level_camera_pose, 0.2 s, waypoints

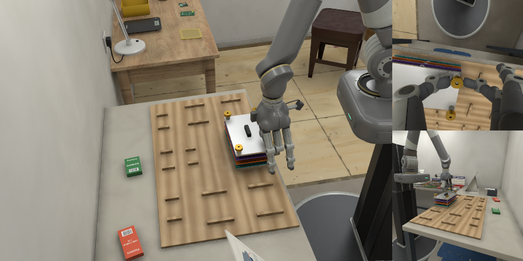R 175 870 928, 0 100 0, 25 -1 -97, 23, tips 0 -26 158, 30 95 176, 0 21 160, -30 94 176. Base. Camera 966, -4 65 76, 100 7 0
R544717482500600500525499403023t500500500i500500500m500500500r500500500 B500500500

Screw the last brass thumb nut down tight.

R544717482500600500524500403036t500493501i500516491m500508500r500515492
